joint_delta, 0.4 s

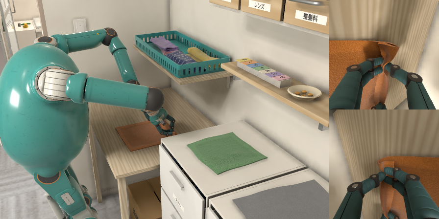R joints 79 36 -92 99 37 -66 -82, 517 -57 38, 55 3 -83, -83 1 -55, 0, tips 0 -6 143, 12 7 145, -12 6 145. L joints 97 37 -118 102 -141 50 116, 516 98 36, 55 -3 -84, 84 1 55, 2, tips 0 10 144, 12 -10 145, -12 -10 145. Torso joints 484. Base. Camera -68 -1414 868, 34 83 -43, 92 -39 -3

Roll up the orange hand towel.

R479498481544354449580500t500510495i500491496m500492497 L472500501546348598598498t500487494i500510496m500509496 B500500500
